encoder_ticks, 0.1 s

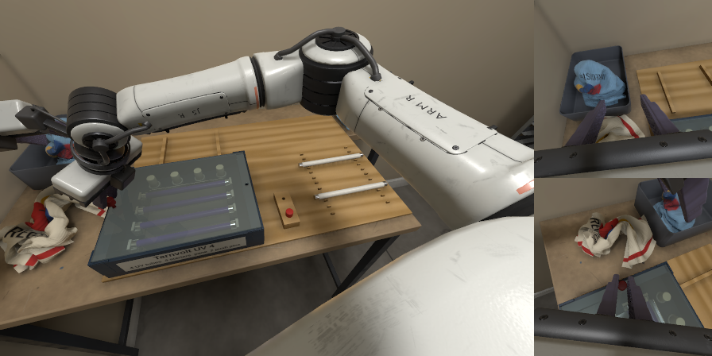R joints 97 5 -99 82 -103 55 39, 549 137 912, 40 39 -83, 71 -71 1, 17. L joints 64 28 -39 82 -136 78 17, 712 191 983, 68 -19 -71, -26 -97 0, 70. Torso joints 304. Base. Head -28 47. Camera 140 -38 1273, 60 -32 -73, -47 -88 0
3148,2105,926,2987,874,2678,2492,17,2781,2363,1604,2977,497,2932,2242,70,304,0,0,2048,1730,2582

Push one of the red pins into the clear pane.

3140,2101,924,2977,879,2677,2484,0,2781,2362,1604,2975,497,2931,2241,70,304,0,0,2048,1731,2582
